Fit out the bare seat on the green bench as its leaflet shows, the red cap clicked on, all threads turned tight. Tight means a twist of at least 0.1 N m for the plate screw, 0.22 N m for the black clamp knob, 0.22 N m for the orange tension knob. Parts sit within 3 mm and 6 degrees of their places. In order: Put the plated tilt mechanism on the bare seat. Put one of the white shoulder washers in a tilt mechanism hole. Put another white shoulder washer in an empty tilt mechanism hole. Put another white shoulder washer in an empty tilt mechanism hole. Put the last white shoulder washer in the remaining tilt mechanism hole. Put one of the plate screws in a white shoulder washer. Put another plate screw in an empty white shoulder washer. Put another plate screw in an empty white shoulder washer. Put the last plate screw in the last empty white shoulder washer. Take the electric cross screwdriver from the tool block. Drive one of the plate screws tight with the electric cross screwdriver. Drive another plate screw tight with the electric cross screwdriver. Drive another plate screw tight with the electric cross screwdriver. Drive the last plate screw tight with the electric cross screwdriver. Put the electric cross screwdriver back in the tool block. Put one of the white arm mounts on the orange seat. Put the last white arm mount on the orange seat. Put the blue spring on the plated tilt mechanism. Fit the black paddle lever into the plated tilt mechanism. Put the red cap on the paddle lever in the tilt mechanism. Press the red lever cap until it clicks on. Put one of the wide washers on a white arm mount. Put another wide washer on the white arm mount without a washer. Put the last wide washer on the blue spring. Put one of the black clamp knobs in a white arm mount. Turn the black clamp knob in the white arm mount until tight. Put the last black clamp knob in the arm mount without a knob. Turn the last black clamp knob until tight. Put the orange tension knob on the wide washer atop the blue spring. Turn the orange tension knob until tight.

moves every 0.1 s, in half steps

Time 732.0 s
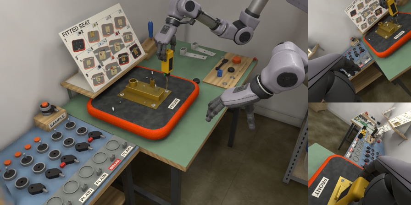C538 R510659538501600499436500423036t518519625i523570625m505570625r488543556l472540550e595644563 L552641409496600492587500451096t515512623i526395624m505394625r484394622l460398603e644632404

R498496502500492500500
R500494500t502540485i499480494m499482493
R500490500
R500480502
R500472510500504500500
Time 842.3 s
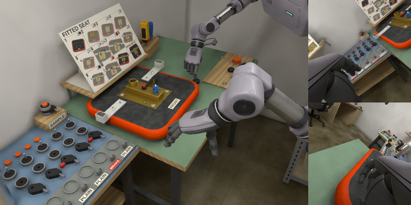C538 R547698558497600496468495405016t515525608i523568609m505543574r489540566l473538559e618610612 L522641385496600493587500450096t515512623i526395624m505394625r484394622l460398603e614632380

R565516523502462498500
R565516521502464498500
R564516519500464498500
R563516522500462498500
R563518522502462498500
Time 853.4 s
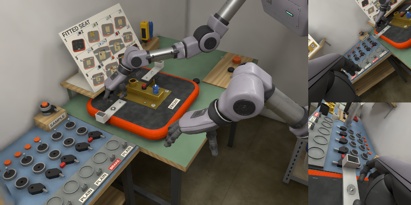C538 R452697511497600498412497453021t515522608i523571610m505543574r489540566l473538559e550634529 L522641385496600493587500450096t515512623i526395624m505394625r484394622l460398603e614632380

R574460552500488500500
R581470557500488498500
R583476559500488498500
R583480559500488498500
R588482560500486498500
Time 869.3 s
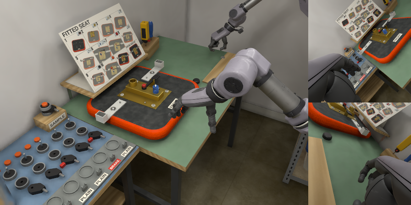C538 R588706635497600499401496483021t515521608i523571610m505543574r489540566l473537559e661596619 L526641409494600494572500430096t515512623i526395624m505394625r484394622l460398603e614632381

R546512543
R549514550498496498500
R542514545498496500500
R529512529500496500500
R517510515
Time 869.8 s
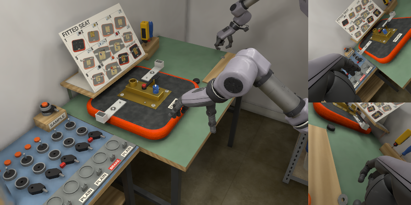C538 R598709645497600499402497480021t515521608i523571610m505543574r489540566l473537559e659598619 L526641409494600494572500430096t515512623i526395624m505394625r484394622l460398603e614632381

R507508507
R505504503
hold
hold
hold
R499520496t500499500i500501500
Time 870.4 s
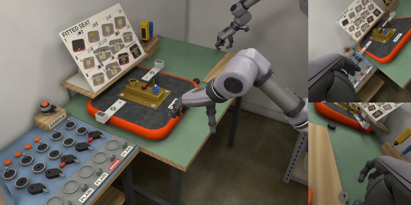C538 R599710646497600499402497480021t515521608i523571610m505543574r489540566l473537559e659599619 L526641409494600494572500430096t515512623i526395624m505394625r484394622l460398603e614632381

R499540492
R500550486498500500500
R500548488
R499540494
R499528496
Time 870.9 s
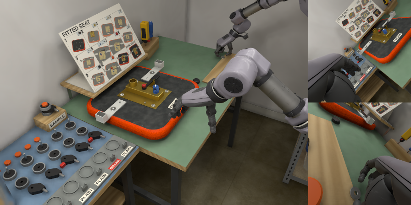C538 R599721644497600498402497480022t515520608i523572610m505543574r489540566l473537559e657613611 L526641409494600494572500430096t515512623i526395624m505394625r484394622l460398603e614632381

R500512500
hold
Rt500500501
R500502500
hold
Rt500502501i500498500
Rt500505501i500495500
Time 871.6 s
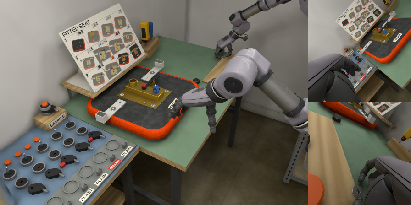C538 R599723644497600498402497480022t516521608i523572610m505543574r489540566l473537559e656615610 L526641409494600494572500430096t515512623i526395624m505394625r484394622l460398603e614632381

hold
Ri500495500
Ri499495500
Ri500495500
Rt500502500i500495500
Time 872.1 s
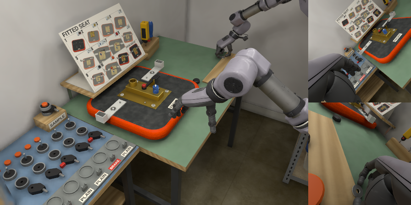C538 R599723644498600498402497480014t516525608i522564610m505543574r489540566l473537559e656615610 L526641409494600494572500430096t515512623i526395624m505394625r484394622l460398603e614632381

Rt499503500i499495500
Rt499504500i499495500
Rt500504500i500499499
Rt501501500i500498498
Ri500497498m500500497r500501498l500500498
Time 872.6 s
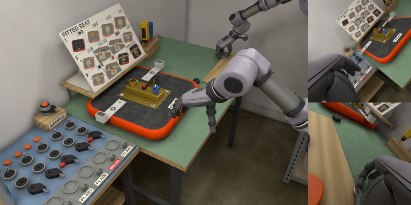C538 R599723644497600498402497480009t515528608i522561610m505543574r489540566l473537559e656615610 L526641409494600494572500430096t515512623i526395624m505394625r484394622l460398603e614632381

Rr500500497
Rt500502500i499495498m500500497r500500497l500500497
Rm500500497r500500497
hold
Ri500496498l500501499
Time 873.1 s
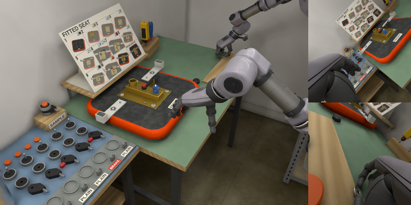C538 R599723644497600498402497480009t515528608i522560610m505543569r489540561l473537556e656615610 L526641409494600494572500430096t515512623i526395624m505394625r484394622l460398603e614632381

R502500498
R500492498
R500484498
R493474493500498500500
R482470481500496500500t501502500i500498500m500500499r500501499
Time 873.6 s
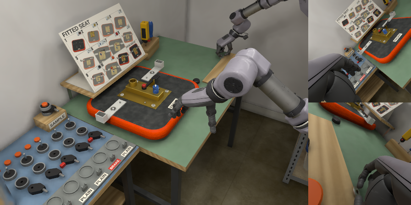C538 R598719643497600498402497479006t515529608i522557608m505543569r489540561l473538555e658611612 L526641409494600494572500430096t515512623i526395624m505394625r484394622l460398603e614632381

R462466458500492502500t500501500i500500501m500500506r500500505l500499504
R445466439498488502500t500505500i500497501m500500506r500499505
R432466426498486500500t500506500i500496501
R427468421500484500500
R450480444t500504500i500496500
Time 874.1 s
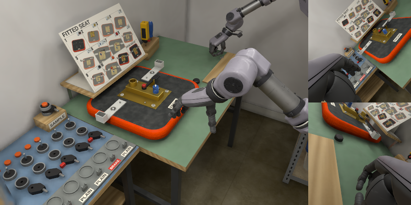C538 R584710627497600498405497468000t516535608i521553610m505543574r489540566l473537559e661607614 L526641409494600494572500430096t515512623i526395624m505394625r484394622l460398603e614632381

R480492477t500504500
hold
Rt500504500i500499500
Rt500504500
R502500502t500499500i500504500
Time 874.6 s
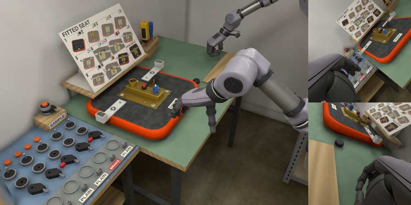C538 R581709624497600498405496468000t515540609i521551610m505543574r489540566l473537559e661608613 L526641409494600494572500430096t515512623i526395624m505394625r484394622l460398603e614632381

R515498518500504500500t500495500i501507500
R531498537500506500500t500492500i501510500
R548500557500508500500t500489501i501511500
R557498569500512500500t500489501i501511500
R555498570500512498500t500489500i501511500
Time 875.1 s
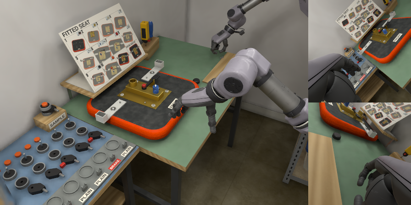C538 R590709635497600498404496474011t515528609i522565610m505543574r489540566l473537559e660600618 L526641409494600494572500430096t515512623i526395624m505394625r484394622l460398603e614632381

R547500561500510500500t500492499
R533504541500508500500
R521506525
R510504512
R505502505500502500500
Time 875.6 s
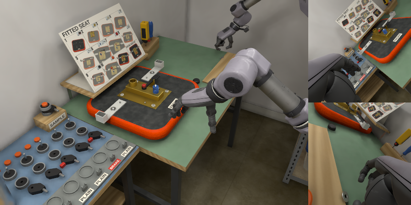C538 R599710645497600498402497480022t515521608i523572610m505543574r489540566l473537559e659600618 L526641409494600494572500430096t515512623i526395624m505394625r484394622l460398603e614632381

hold
R502502502
hold
R500500500
R502498500
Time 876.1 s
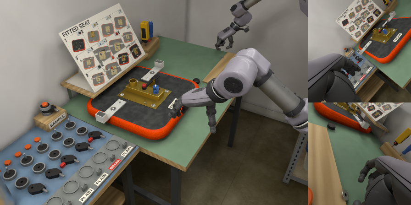C538 R599710646497600499402496480022t515521608i523572610m505543574r489540566l473537559e659600618 L526641409494600494572500430096t515512623i526395624m505394625r484394622l460398603e614632381

R516496497495498495500
R534494496488498492500
R556490494483498487500
R568488492481498485500
R565488491481500485500
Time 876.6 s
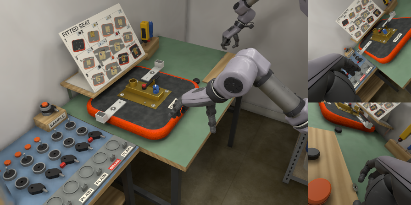C538 R610708644505599488402503479022t515521608i523572610m505543574r489540566l473537559e660595620 L526641409494600494572500430096t515512623i526395624m505394625r484394622l460398603e614632381

R559492492481500485500
R546496494484500489500
R530500495488500492500
R516500497
hold
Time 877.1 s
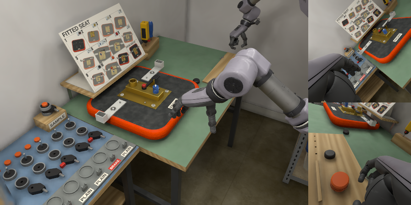C538 R621707642514596476403509479022t515521608i523572610m505543574r489540566l473537559e661595620 L526641409494600494572500430096t515512623i526395624m505394625r484394622l460398603e614632381

hold
hold
B500499501
B501495510
B502487527
B503479544
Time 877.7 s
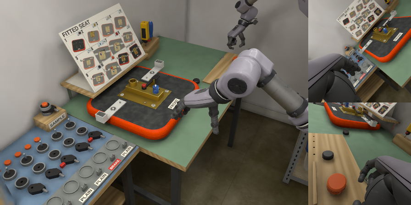C538 R616707643515596477404509475022t515521608i523572610m505543574r489540566l473537559e656595623 L529641407494600493574500433096t515512623i526395624m505394625r484394622l460398603e618632383

B505473557
B506470561
B505471558
B504477548
B502485532
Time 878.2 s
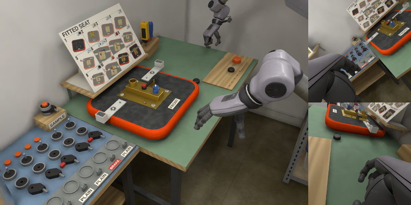C538 R581707648519596480411509456022t515521608i523572610m505543574r489540566l473537559e625595636 L544641400495600493586500449096t515512623i526395624m505394625r484394622l460398603e637632393

hold
hold
hold
hold
hold
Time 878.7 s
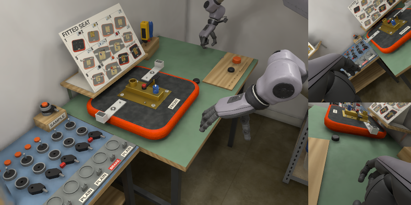C538 R578707648520596481412509454022t515521608i523572610m505543574r489540566l473537559e622595637 L546641398496600492587500451096t515512623i526395624m505394625r484394622l460398603e639632394

hold
hold
R519508503495500495500
R539514505492500487500
R554520505489502484500
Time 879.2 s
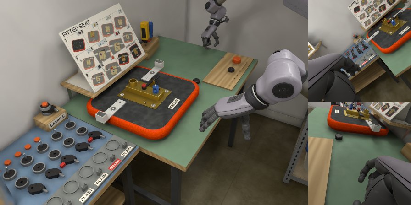C538 R584709648525594477412512454022t515521608i523572610m505543574r489540566l473537559e623597636 L546641398496600492587500451096t515512623i526395624m505394625r484394622l460398603e639632394

R556522507489502484500
R543520505492500487500
R529514501494500491500
R514508502497500494500
R509504503
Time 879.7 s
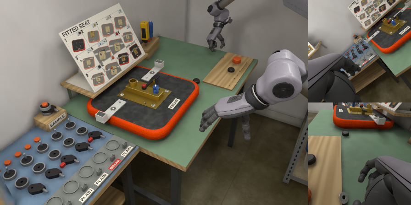C538 R593713649533590471413517454022t515521608i523572610m505543574r489540566l473537559e623605632 L546641398496600492587500451096t515512623i526395624m505394625r484394622l460398603e639632394

R502502502500500498500
hold
hold
hold
R508514488
R519530479500500498500
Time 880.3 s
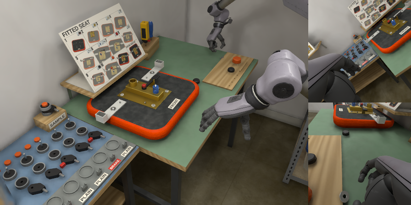C538 R593714648533590471413517454022t515521608i523572610m505543574r489540566l473537559e623607631 L546641399496600492587500451096t515512623i526395624m505394625r484394622l460398603e639632394

R523540472499500496500
R520540476499498496500
R512534488
R505528495
hold
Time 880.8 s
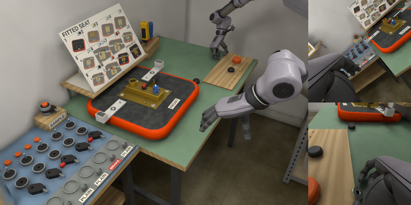C538 R598723643536589470414519453022t515521608i523572610m505543574r489540566l473537559e622616625 L546641398496600492587500451096t515512623i526395624m505394625r484394622l460398603e639632394

hold
R500500500
hold
Rt500502501i500498500
Rt500505501i499495500
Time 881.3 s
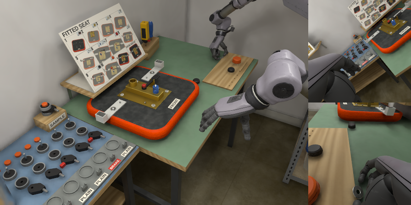C538 R598723643536589471414519453021t515521608i523571610m505543574r489540566l473537559e622616625 L546641398496600492587500451096t515512623i526395624m505394625r484394622l460398603e639632394

Rt500505500
Ri500495500
Ri500495500
Rt500501500i500495500
Rt500502500i500495500
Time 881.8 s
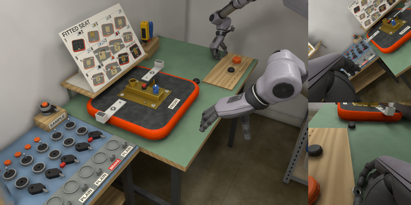C538 R598723643536589470414519453012t516526608i522563610m505543574r489540566l473537559e622616625 L546641398496600492587500451096t515512623i526395624m505394625r484394622l460398603e639632394

Rt500503500i500495500
Rt500499500i500499499
R502502500t500502499i500497498m500500499r500500499l500500499
Ri500498498m500500497r500500498l500500498
Rt500503499i500497499r500500497
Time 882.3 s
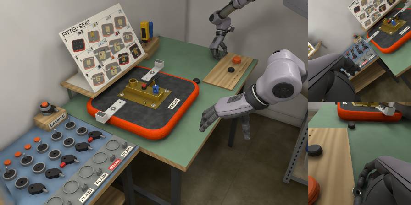C538 R598723643536589470414519453011t515527608i522562609m505544572r489540564l473537558e622616625 L546641398496600492587500451096t515512623i526395624m505394625r484394622l460398603e639632394

Rm500500497r500500497l500500498
Rm500500497l500501498
Rm500500497r500501498
R500500500
R500492500
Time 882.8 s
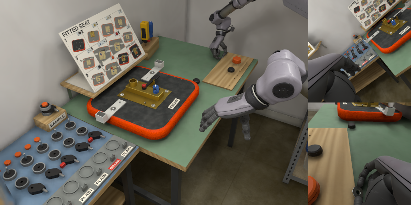C538 R598723643536589470414519453011t515527608i522562610m505544569r489541561l473538556e622616625 L546641398496600492587500451096t515512623i526395624m505394625r484394622l460398603e639632394

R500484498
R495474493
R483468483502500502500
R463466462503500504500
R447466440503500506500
